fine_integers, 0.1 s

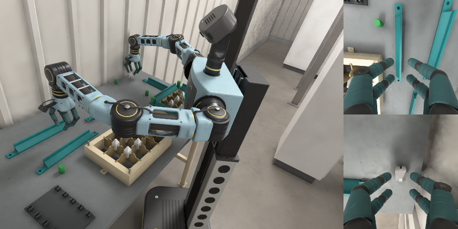R 402 -660 56, 0 0 -100, 87 -50 0, 33, tips 19 -25 131, 19 25 131, -19 25 131, -19 -25 131. L 600 85 151, 0 0 -100, 86 -50 0, 25, tips 19 20 131, 19 -20 131, -19 -20 131, -19 19 131. Base. Camera 302 798 760, -13 -81 -57, -98 4 17
40245,-65970,5589,-27183,-15709,48,3347,1869,-2473,13116,1857,2494,13112,-1857,2510,13077,-1857,-2523,13096,59981,8476,15050,27224,15676,31,2465,1857,2045,13094,1857,-2040,13100,-1857,-1986,13110,-1857,1946,13126,0,0,0

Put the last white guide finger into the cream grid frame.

40256,-65975,3742,-27193,-15747,6,2727,1869,-2173,13116,1857,2094,13112,-1857,2210,13077,-1857,-2223,13096,59975,8500,15050,27218,15672,17,2469,1857,2042,13097,1857,-2087,13144,-1857,-2019,13119,-1857,1931,13146,5,-15,4
